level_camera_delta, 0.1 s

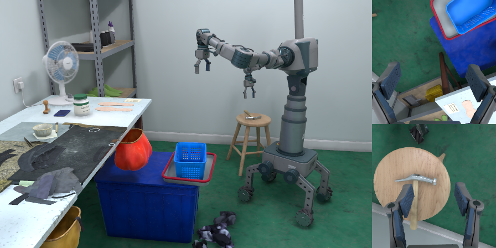R 514 718 2571, 7 96 -28, -95 -2 -32, 64. L 100 398 1966, 0 100 0, -64 0 -77, 96. Base. Camera 1374, 0 35 94, 100 0 0

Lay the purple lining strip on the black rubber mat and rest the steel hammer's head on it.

R524550531498509499496 L500500500 B500500500
